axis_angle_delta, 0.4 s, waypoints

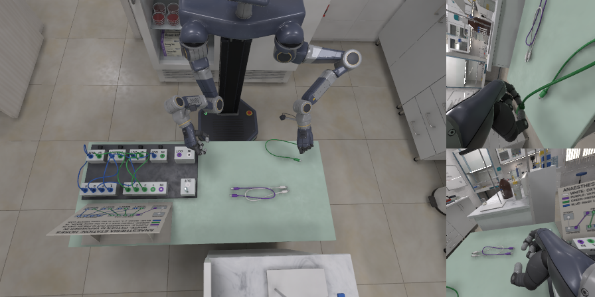R 503 -157 970, 17 75 -64, 98 -22 0, 17, tips 17 24 106, 17 69 108, 7 43 74, -10 40 66, -21 39 60. L 468 351 839, 15 51 -85, -96 29 0, 2, tips 18 -34 106, 19 -58 108, 6 -44 63, -10 -42 57, -22 -42 51. Base. Camera 893 -143 1963, -36 5 -93, 3 100 4

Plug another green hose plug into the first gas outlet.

right position: 0.0 9.4 -3.6; rotation: 0.16 0.02 0.99 3.0; gripper: 1.7; thumb: 0.0 0.0 0.0; middle: 0.0 0.0 0.0; ring: 0.0 0.0 0.0; little: -0.1 0.0 0.0
left position: 2.3 1.4 9.3; rotation: -0.96 0.28 0.04 17.0; gripper: 0.0; thumb: 0.1 -1.0 -0.6; index: 0.1 1.1 -0.7; middle: 0.0 0.0 0.0; ring: 0.0 -0.1 -0.1; little: 0.1 0.0 0.0
base: 0.0 0.0 0.0
